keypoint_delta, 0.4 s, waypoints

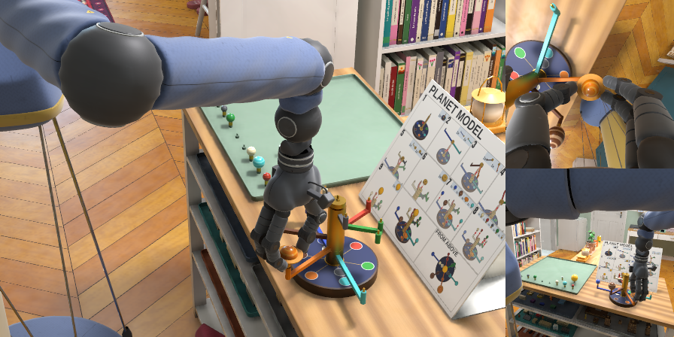R 59 927 1199, -4 100 -3, -76 -5 -65, 41, tips 0 -32 176, 15 32 178, -15 30 178. Base. Camera 1047, 0 53 85, 100 1 0

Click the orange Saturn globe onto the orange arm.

R500500501488498490511500509t500506499i500494499m500495499 B500500500
